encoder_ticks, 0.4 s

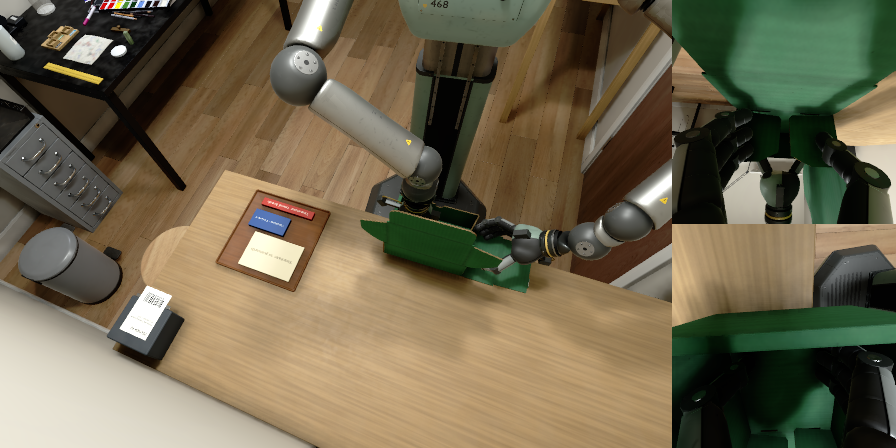R joints 85 8 -121 94 -58 -7 -1, 435 -15 840, -1 0 -100, -100 6 1, 70, tips 0 -43 145, 23 43 146, 0 45 146, -23 44 146. L joints 67 57 -109 95 -26 27 -57, 445 160 865, -5 -76 -64, 100 -8 1, 72, tips 0 46 145, 23 -44 147, 0 -44 147, -23 -44 146. Torso joints 834. Base. Camera 915 12 1774, -43 -22 -88, -29 95 -9
3010,2137,670,3119,1384,1964,2040,70,0,-43,145,23,43,146,0,45,146,-23,44,146,2812,2696,808,3129,1751,2359,1404,72,0,46,145,23,-44,147,0,-44,147,-23,-44,146,834,0,0,2048

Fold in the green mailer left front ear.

3004,2135,663,3112,1387,1959,2035,77,0,-49,145,23,47,147,0,46,147,-23,46,147,2851,2621,781,3147,1732,2313,1424,72,0,46,145,23,-43,147,0,-43,147,-23,-43,147,832,0,0,2048
